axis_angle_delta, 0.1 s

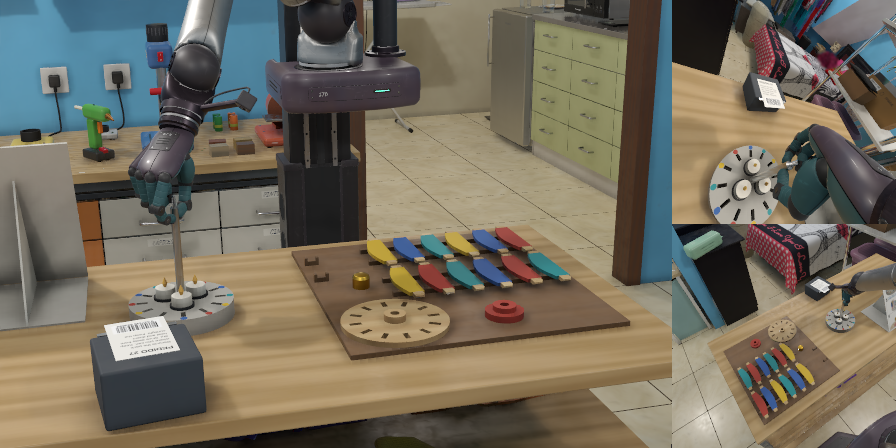R 619 -353 146, 0 0 -100, 82 -58 0, 1, tips 18 35 106, 18 57 108, 7 44 64, -10 42 57, -22 41 51. Base. Camera 1966 -395 561, -93 20 -30, 21 98 -3

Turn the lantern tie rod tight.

position: -0.1 0.0 0.0; rotation: 0.49 0.86 -0.13 0.2; gripper: 0.0; thumb: 0.1 0.7 -0.3; index: 0.1 -0.6 -0.3; middle: 0.0 0.0 -0.1; ring: -0.1 0.1 0.0; little: 0.0 0.0 0.0
base: 0.0 0.0 0.0
